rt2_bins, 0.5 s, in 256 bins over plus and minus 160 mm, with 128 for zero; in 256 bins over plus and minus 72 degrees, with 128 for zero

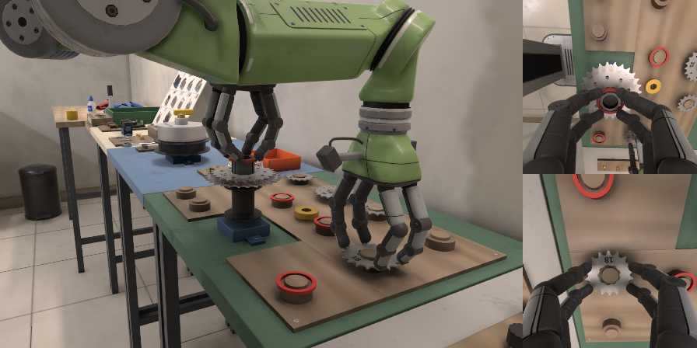R 457 -187 28, 0 0 -100, 1 100 0, 51, tips 19 -33 146, 18 34 146, -18 33 146, -18 -34 147. L 361 -1 129, 0 0 -100, 100 0 0, 18, tips 19 16 146, 18 -18 147, -18 -16 146, -18 18 147. Base. Camera 104 -527 245, 47 85 -25, 88 -48 1

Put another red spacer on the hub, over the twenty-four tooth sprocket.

0 128 128 128 128 128 128 181 128 128 128 128 128 128 128 128 128 128 128 128 128 128 116 128 128 128 249 128 128 128 128 128 128 128 128 128 128 128 128 128 128 128
